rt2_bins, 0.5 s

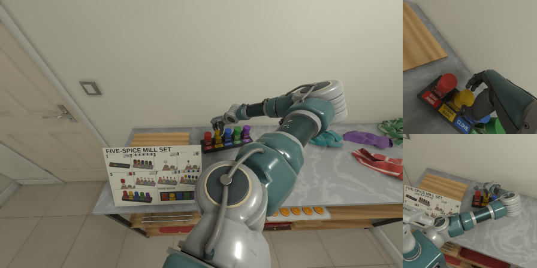R 188 -685 132, 0 1 -100, 69 -73 -1, 41, tips 14 17 124, 25 72 125, 6 75 125, -10 43 56, -22 42 51. Base. Head -70 45. Camera 78 -85 708, 24 -66 -71, -94 -34 0

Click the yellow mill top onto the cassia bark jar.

0 136 137 185 127 129 155 40 128 114 128 128 145 128 129 145 128 128 126 132 128 126 133 128 128 128 128 128
